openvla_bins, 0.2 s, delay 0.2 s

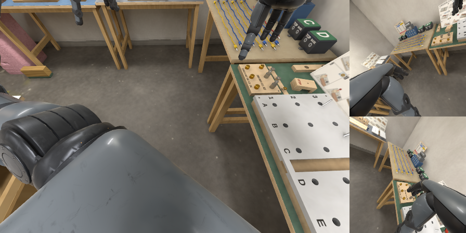R 199 -188 346, 0 52 85, 61 -67 41, 96, tips 17 -13 122, 29 106 123, 6 107 125, -18 107 121. L -225 -303 391, 0 52 85, -61 68 -41, 96, tips 17 13 122, 29 -106 123, 6 -107 125, -18 -107 121. Base. Head 38 58. Camera 529, 0 -53 -85

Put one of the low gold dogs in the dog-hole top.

129 128 128 128 128 128 255 128 128 128 128 128 128 128 128 128 128 128 128 129 128 129 128 128 128 255 128 128 128 128 128 128 128 128 128 128 128 128 150 127 109 128 128
